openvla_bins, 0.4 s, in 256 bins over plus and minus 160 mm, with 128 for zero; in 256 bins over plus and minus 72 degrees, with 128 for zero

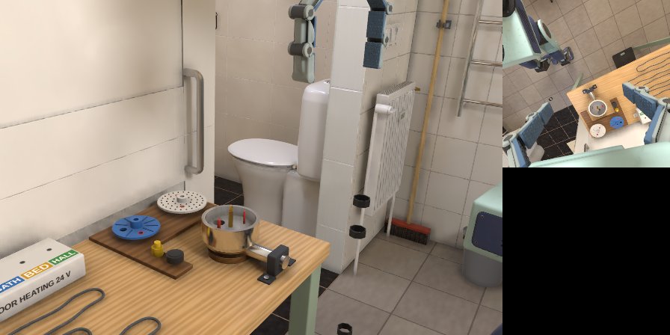R 114 -119 621, -1 94 35, -70 25 -67, 138. Camera 454, 4 -93 -36

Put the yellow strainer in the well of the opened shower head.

118 135 134 128 128 128 181
